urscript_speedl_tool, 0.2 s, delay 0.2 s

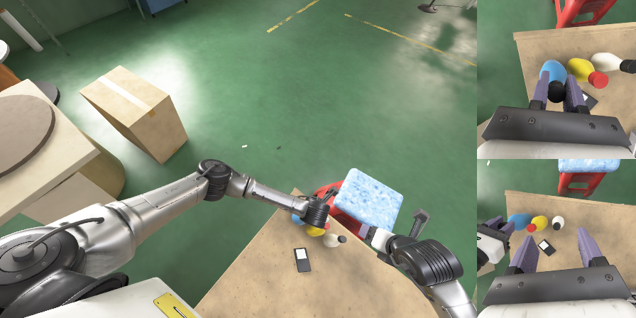R 415 584 38, 17 93 33, 89 0 -45, 64. L 290 714 140, 34 92 21, 52 0 -86, 25. Base. Camera 883, 0 89 46, 100 0 0

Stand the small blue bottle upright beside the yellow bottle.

speedl(in_tool([0.000, 0.000, 0.000, 0.00, 0.00, 0.00]), a=5) # right
rq_move(82) # right
speedl(in_tool([0.000, 0.000, 0.000, 0.00, 0.00, 0.00]), a=5) # left
rq_move(82) # left
set_base([0.000, 0.000, 0.00])
